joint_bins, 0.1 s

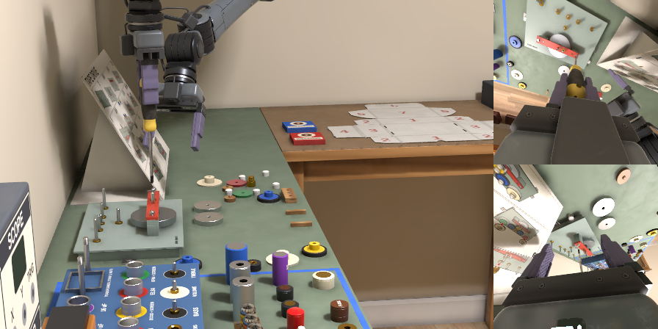R joints 4 -5 -53 68 -15 -42 -5, 302 202 127, 16 52 -84, -95 30 1, 90. L joints 51 62 -86 110 -66 -27 145, 339 310 246, 0 0 -100, 22 -98 0, 32. Torso joints 716. Base. Camera 267 1793 526, -7 -96 -27, -100 8 -2

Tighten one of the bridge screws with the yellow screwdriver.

128 128 128 128 128 128 128 245 128 128 128 128 128 128 128 1 128 128 128 128
